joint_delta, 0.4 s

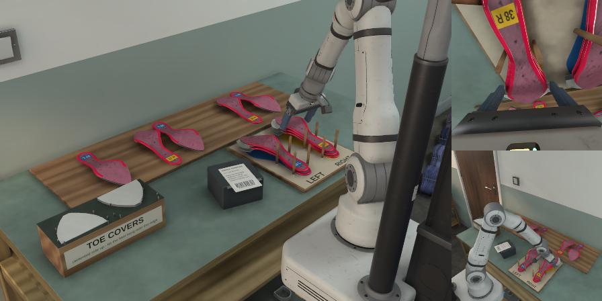R joints 33 18 125 29 20 -50, 489 -239 68, 37 -5 -93, 16 99 1, 93. Torso joints 429. Base. Camera -419 921 833, 63 -59 -51, -68 -73 1

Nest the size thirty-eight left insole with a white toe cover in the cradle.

R499487497480514522500 B500500500
